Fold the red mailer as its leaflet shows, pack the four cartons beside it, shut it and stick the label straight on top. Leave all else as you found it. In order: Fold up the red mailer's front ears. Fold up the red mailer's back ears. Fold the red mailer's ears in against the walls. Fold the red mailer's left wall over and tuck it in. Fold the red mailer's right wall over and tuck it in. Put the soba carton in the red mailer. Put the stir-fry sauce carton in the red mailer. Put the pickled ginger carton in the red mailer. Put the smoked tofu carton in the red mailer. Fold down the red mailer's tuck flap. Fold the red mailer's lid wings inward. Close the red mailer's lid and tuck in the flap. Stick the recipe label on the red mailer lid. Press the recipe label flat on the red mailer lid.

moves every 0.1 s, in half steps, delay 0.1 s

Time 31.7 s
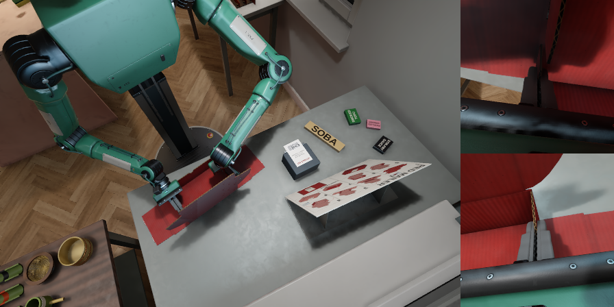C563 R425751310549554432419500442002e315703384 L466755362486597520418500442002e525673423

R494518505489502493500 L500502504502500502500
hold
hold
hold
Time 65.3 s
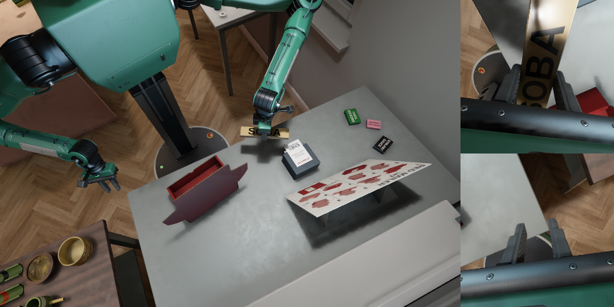C563 R357730329507594466402500481031e266656368 L509725383500600501496501400044e550641460

L392516443500470500500e474562404
L391518441498470502500e466562403
L389520441498470502500e458560404
L392518443500470500500e446562403
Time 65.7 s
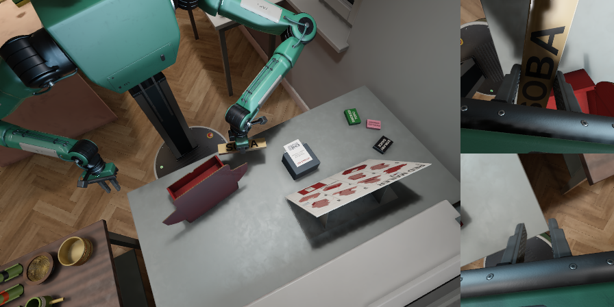C563 R357730329507594466402500481031e266656368 L485730369500600500519500402044e543655439

L390518443500470500500e438562406
L391520441498470500500e430558411
L391520441498470500500e421558420
L394518443498470500500e399582442
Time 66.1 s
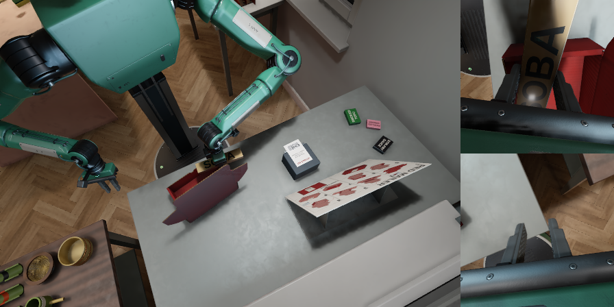C563 R357730329507594466402500481031e266656368 L461735356500600501541500409044e527668419

L396516444498470500500e378602468
L411514455500474500500e380594484
L432510467500480500500e401566492
L464506482e443536498
